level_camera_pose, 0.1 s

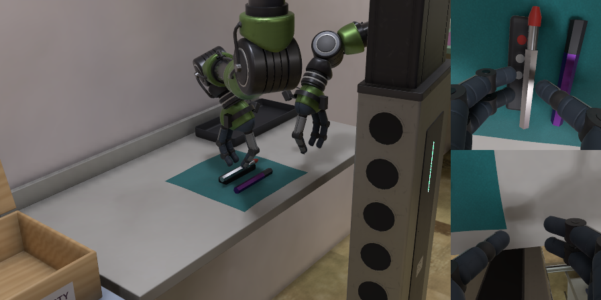R 189 580 1361, 1 100 0, 66 -1 75, 33, tips 0 -25 145, 12 26 146, -12 26 146. L 11 594 1309, -1 100 6, 76 4 -65, 19, tips 0 18 145, 12 -18 146, -12 -18 147. Base. Camera 642, -1 40 92, 100 3 0
R547645590501600500566499575033t500500500i500500500m500500500 L503648577499600506576504435019t500500500i500500500m500500500 B500500500

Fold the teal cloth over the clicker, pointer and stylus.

R543646584500600500566500575036t500497500i500499500m500499500 L503645576499600508580505440032t500508500i500493500m500492500
